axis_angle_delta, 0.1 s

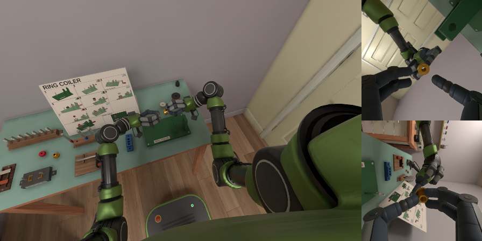R 519 -93 209, 0 100 -5, -19 4 98, 8, tips 0 -13 129, 12 13 130, -12 13 130. L 516 -60 214, 0 -100 0, 84 0 -54, 34, tips 0 26 129, 12 -25 130, -12 -25 130. Base. Camera 99 -23 792, 51 -17 -84, -32 -95 0

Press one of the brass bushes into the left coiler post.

right position: -0.3 0.0 0.2; rotation: 0.93 0.31 -0.18 1.7; gripper: 0.0; thumb: 0.0 0.4 -0.2; index: 0.0 -0.5 -0.3; middle: 0.0 -0.5 -0.3
left position: 0.0 0.0 0.0; gripper: 3.4; thumb: 0.0 0.0 0.0; index: 0.0 0.0 0.0; middle: 0.0 0.0 0.0
base: 0.0 0.0 0.0
